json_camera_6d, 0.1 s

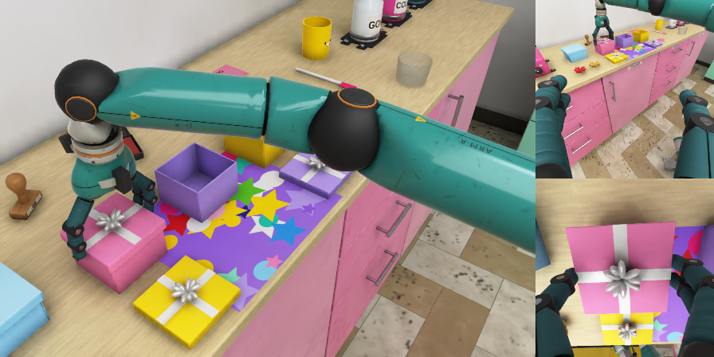R -228 68 709, -10 71 70, 58 -52 62, 103, tips 0 -62 146, 12 57 147, -12 57 147. L 75 348 147, -24 -40 88, 97 -10 22, 126, tips 0 75 145, 12 -74 147, -12 -74 147. Camera 584, 0 -76 -65
{"right": {"position": [-0.228, 0.068, 0.709], "rotation": [-0.806, -0.469, 0.360, 0.582, -0.523, 0.622], "gripper": 0.103, "thumb": [0.000, -0.062, 0.146], "index": [0.012, 0.057, 0.147], "middle": [-0.012, 0.057, 0.147]}, "left": {"position": [0.075, 0.348, 0.147], "rotation": [0.001, -0.910, -0.414, 0.971, -0.099, 0.220], "gripper": 0.126, "thumb": [0.000, 0.075, 0.145], "index": [0.012, -0.074, 0.147], "middle": [-0.012, -0.074, 0.147]}}

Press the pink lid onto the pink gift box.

{"right": {"position": [-0.228, 0.069, 0.709], "rotation": [-0.806, -0.469, 0.360, 0.582, -0.523, 0.622], "gripper": 0.087, "thumb": [0.000, -0.043, 0.148], "index": [0.012, 0.043, 0.148], "middle": [-0.012, 0.043, 0.148]}, "left": {"position": [0.074, 0.348, 0.148], "rotation": [0.000, -0.910, -0.414, 0.971, -0.099, 0.219], "gripper": 0.126, "thumb": [0.000, 0.075, 0.145], "index": [0.012, -0.074, 0.147], "middle": [-0.012, -0.074, 0.147]}}
